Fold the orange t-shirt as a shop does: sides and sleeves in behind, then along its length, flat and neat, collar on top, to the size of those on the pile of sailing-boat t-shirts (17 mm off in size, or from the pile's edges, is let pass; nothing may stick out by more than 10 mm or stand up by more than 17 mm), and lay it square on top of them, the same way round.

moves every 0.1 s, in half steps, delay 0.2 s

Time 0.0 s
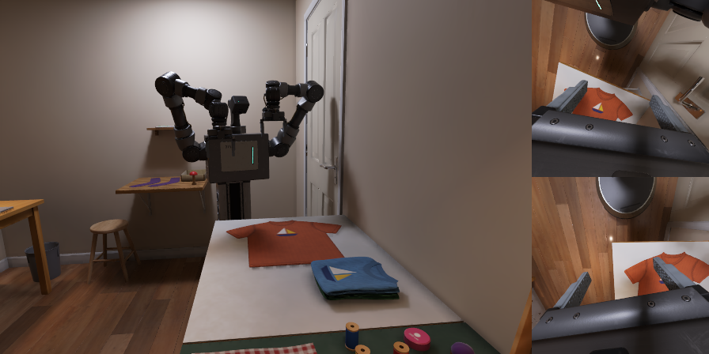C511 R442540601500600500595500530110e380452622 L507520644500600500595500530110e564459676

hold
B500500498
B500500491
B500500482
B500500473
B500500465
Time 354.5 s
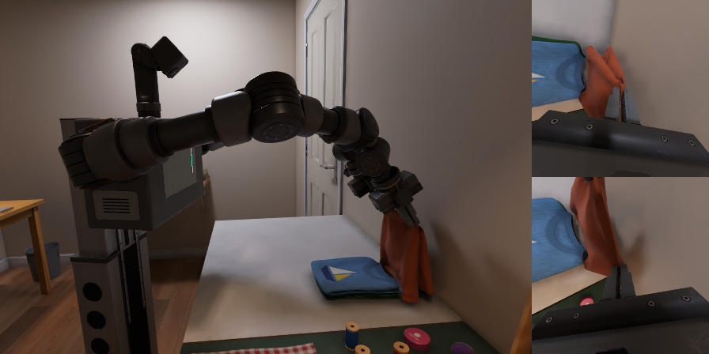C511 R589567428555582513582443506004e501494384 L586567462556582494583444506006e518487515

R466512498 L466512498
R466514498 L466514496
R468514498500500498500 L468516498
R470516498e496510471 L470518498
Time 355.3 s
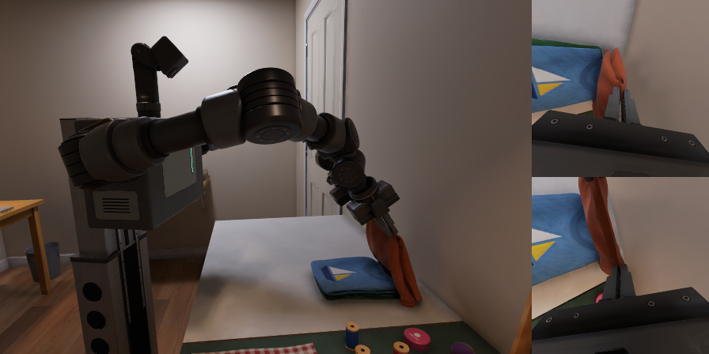C511 R575574428557581513581442506004e499495373 L573574461557582494582443506006e519488517

R470520498 L470522500500500498500e499500492
R470522498501500496500 L472522498501502496500e501506492
R472522500 L472522498
R472522500501500496500 L472522500501500496500
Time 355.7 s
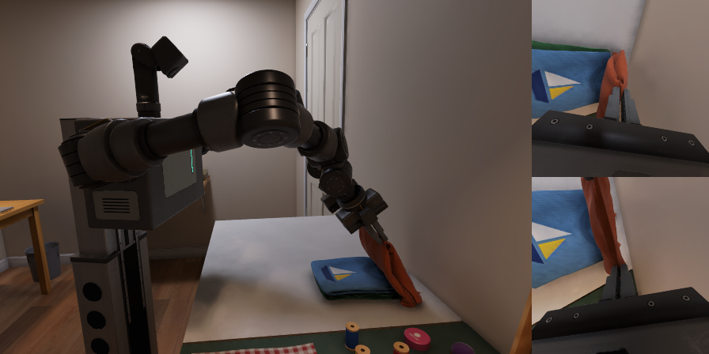C511 R569578427559580514580440506004e498497370 L567578461559580494580441505006e519488515

R472522498 L472522500
R472522498501500496500 L472522498501500496500
R474522499501500496500 L474520499501500496500
R474522499501500496500 L474522499501500496500
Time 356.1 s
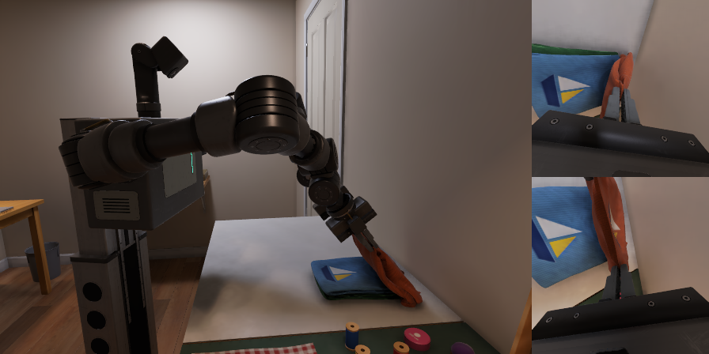C511 R563583427561578514578438506004e498499367 L561583461561579494579439505006e519491514

R472522498501500496500 L474522501501500496500
R472522500501502494500 L472522500501502496500
R472520500 L472520498501502494500
R474520501499500494500 L474520499501500494500
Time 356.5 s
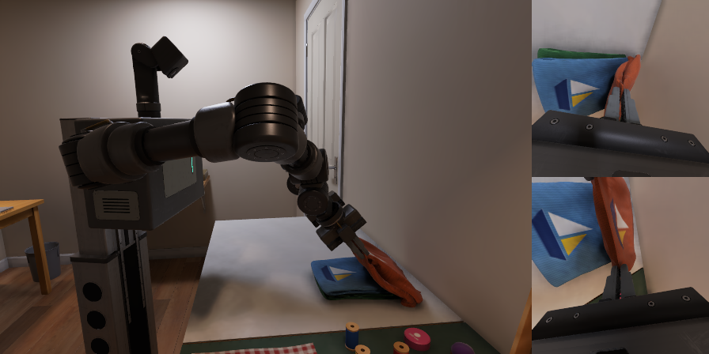C511 R558587427563576514576436505004e498503365 L556587461564577494577437505006e520494511

R474520499 L474522499501500496500
R472522500501500494500 L474522501501500496500
R472520500 L472520500501500494500
R472520500501502494500 L472518500e494512467
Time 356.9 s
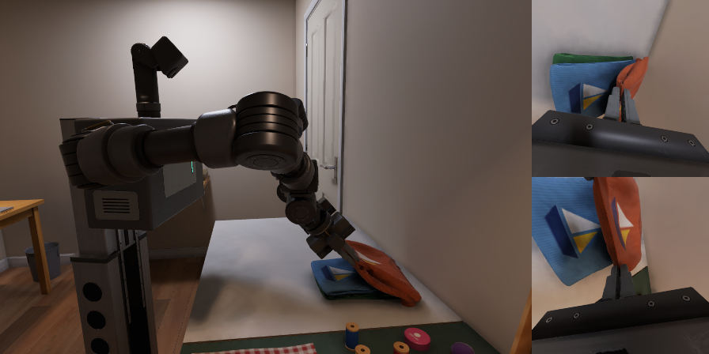C511 R552592427566574514574433505004e498506364 L550592460566575494575434504006e520497506

R470520498 L470518500501502496500e494514467
R470520500501500496500 L472518500501502496500e494514469
R472516500501500496500 L472520500501500496500
R474516501501500496500 L474516501501500496500
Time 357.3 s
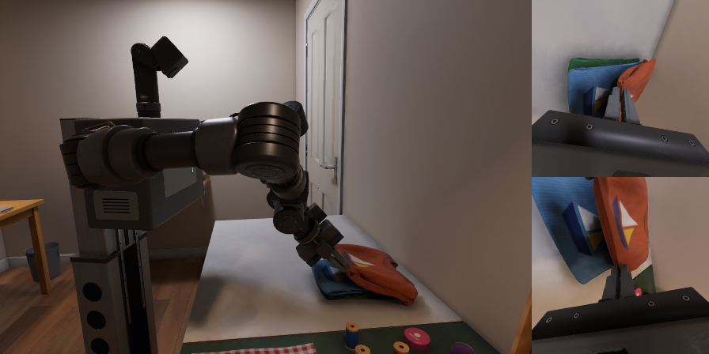C511 R546596427568572513572431504004e498509364 L544596461569572494573431503006e518500500

R476514499499500496500 L474514499
R478512499 L480512499500500498500
R482510500500500498500 L484510500500500498500
R486508500500500498500 L488508500500500498500
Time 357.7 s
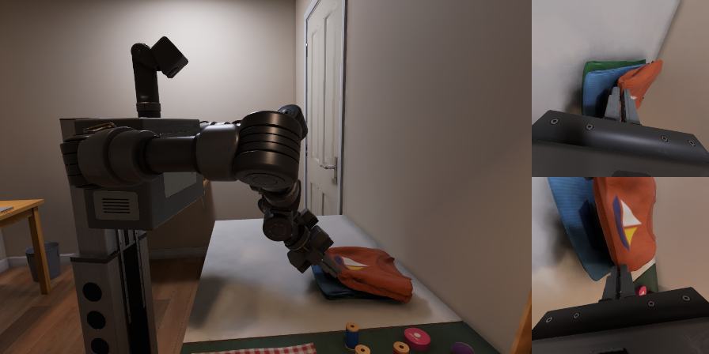C511 R541599427570570513570429504004e499512364 L539599460570571494571430503006e517503494

R490506501 L490506501
hold
hold
hold
